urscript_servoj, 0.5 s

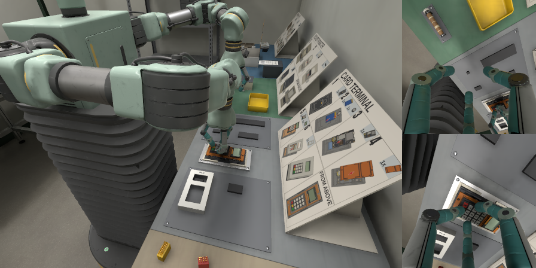R joints 93 12 -105 104 -115 90 -114, 423 2 46, -4 -1 -100, 100 -4 -4, 29, tips 0 -18 144, 22 8 146, -24 10 146. L joints 102 56 -99 120 -118 105 30, 422 271 134, 0 0 -100, 100 1 0, 62, tips 0 39 147, 34 -19 147, -34 -20 147. Torso joints 322. Base. Camera 517 -521 486, -23 77 -60, 97 26 -3
servoj([1.6234, 0.2165, -1.8313, 1.8079, -2.0038, 1.5758, -1.9938]) # right
rq_move(203) # right
set_thumb([0.000, -0.018, 0.144]) # right
set_index([0.022, 0.008, 0.146]) # right
set_middle([-0.024, 0.010, 0.146]) # right
servoj([1.7734, 0.9818, -1.7356, 2.0966, -2.0584, 1.8365, 0.5293]) # left
rq_move(143) # left
set_thumb([0.000, 0.039, 0.147]) # left
set_index([0.034, -0.019, 0.147]) # left
set_middle([-0.034, -0.020, 0.147]) # left
set_torso([0.322])
set_base([0.000, 0.000, 0.0000])

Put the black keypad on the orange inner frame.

servoj([1.6163, 0.2156, -1.8361, 1.8043, -2.0093, 1.5698, -1.9919]) # right
rq_move(206) # right
set_thumb([0.000, -0.026, 0.146]) # right
set_index([0.021, 0.011, 0.145]) # right
set_middle([-0.022, 0.013, 0.145]) # right
set_base([0.000, 0.000, -0.0003])
